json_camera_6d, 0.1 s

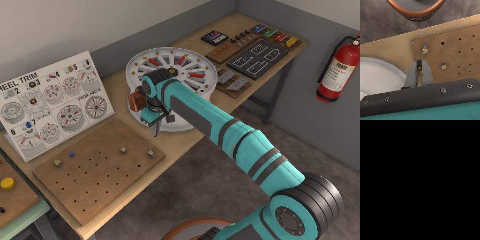R -92 40 1079, -9 71 70, -65 49 -58, 11. Base. Camera 919, 8 -71 -70
{"arm": {"position": [-0.092, 0.040, 1.079], "rotation": [0.755, 0.507, -0.416, -0.649, 0.488, -0.584], "gripper": 0.011}, "base": [0.000, 0.000, 0.000]}

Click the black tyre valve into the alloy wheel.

{"arm": {"position": [-0.046, -0.025, 1.090], "rotation": [0.756, 0.503, -0.419, -0.649, 0.496, -0.577], "gripper": 0.000}, "base": [0.000, 0.000, 0.000]}
